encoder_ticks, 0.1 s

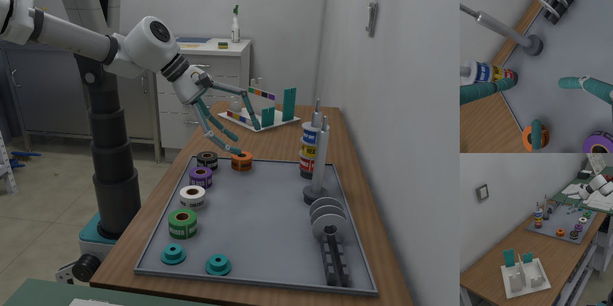R joints 76 89 -111 134 22 -38 -115, 516 -334 153, 65 16 -74, -73 -16 -67, 70, tips 0 -42 200, 36 21 200, -36 21 200. Torso joints 422. Base. Camera 604 -1086 466, -14 90 -42, 99 16 1
2916,3062,782,3576,2294,1616,745,70,0,-42,200,36,21,200,-36,21,200,422,0,0,2048

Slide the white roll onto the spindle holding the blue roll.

2970,3076,845,3578,2690,1464,516,71,0,-42,200,36,21,200,-36,21,200,422,0,0,2048
